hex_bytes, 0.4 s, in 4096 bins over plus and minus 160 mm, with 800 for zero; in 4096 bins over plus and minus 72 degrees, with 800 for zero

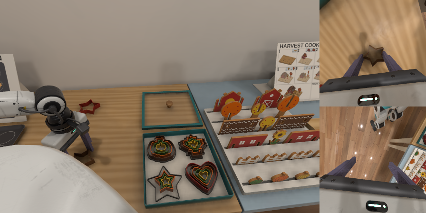R 431 203 -147, 0 100 0, -27 0 96, 128. L -275 502 312, -1 100 0, -30 0 -95, 74. Base. Head 40 40. Camera 526, 0 64 77, 100 0 0

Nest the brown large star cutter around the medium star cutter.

8008008008008008000008B57F15BF7F78067D97BF800800800800800
